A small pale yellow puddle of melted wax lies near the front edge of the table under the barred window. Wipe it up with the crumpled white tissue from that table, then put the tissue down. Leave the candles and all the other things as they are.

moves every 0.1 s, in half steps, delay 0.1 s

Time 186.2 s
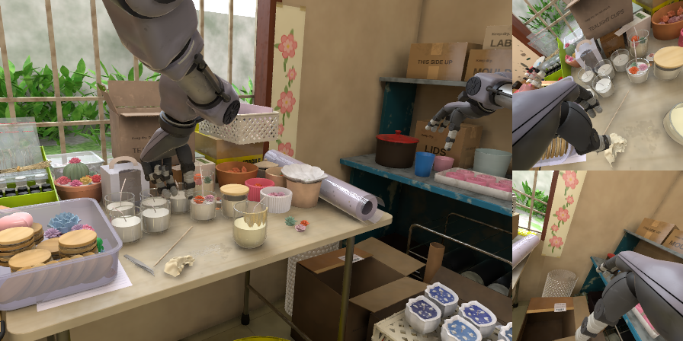C516 R636544510477593529501470595096t515488623i526605624m505606625r484606622l460602603e648515392 L464562423520598491573479435042t515482624i523425625m505425625r489460566l473462560e473477335

hold
hold
hold
hold
hold
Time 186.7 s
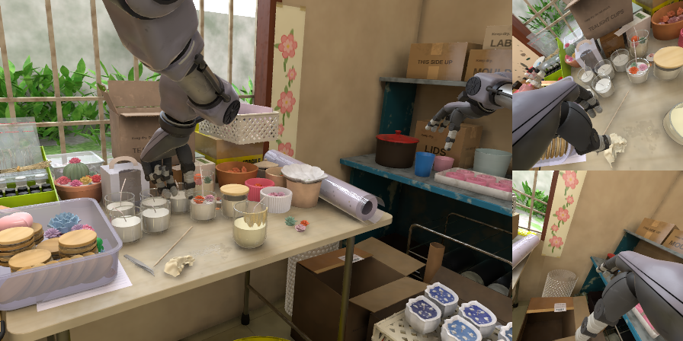C516 R636544510477593529501470595096t515488623i526605624m505606625r484606622l460602603e648515392 L464562423520598491573479435042t515482624i523425625m505425625r489460566l473462560e473477335

hold
hold
hold
hold
hold
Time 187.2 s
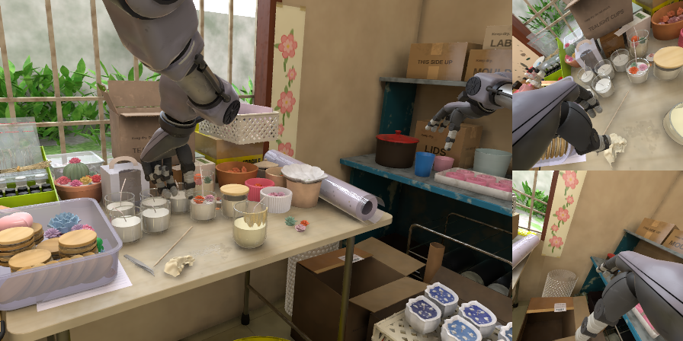C516 R636544510477593529501470595096t515488623i526605624m505606625r484606622l460602603e648515392 L464562423520598492573479435042t515482624i523425625m505425625r489460566l473462560e473477335

hold
hold
hold
hold
hold
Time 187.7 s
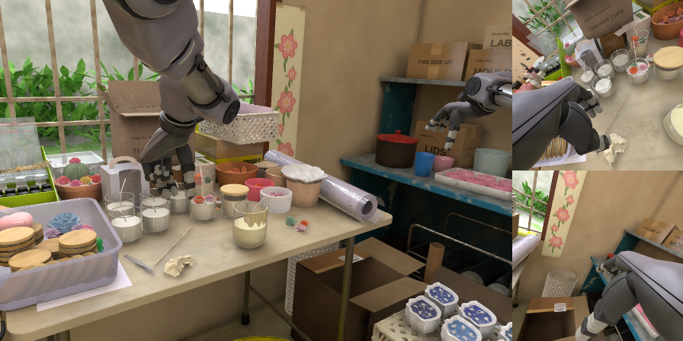C516 R636544510477593529501470595096t515488623i526605624m505606625r484606622l460602603e648515392 L464562423520598492573479435042t515482624i523425625m505425625r489460566l473462560e473477335

done
